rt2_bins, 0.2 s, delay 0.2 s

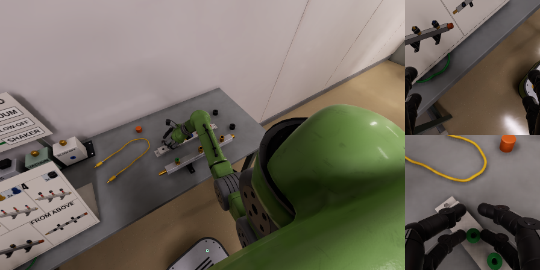R 601 -207 57, 49 48 -73, 70 -72 0, 12, tips 18 -14 147, 18 14 147, -18 17 147, -18 -16 147. L 347 431 109, 50 -35 -79, -73 -66 -18, 126, tips 18 74 147, 18 -74 147, -18 -74 147, -18 74 147. Base. Head -37 52. Camera 93 -45 748, 49 -37 -79, -60 -80 0

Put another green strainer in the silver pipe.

0 105 118 146 128 128 137 225 128 128 128 128 128 128 128 127 128 128 128 128 128 128 128 128 128 128 0 128 128 128 128 128 128 128 128 128 128 128 128 128 128 128 128 128
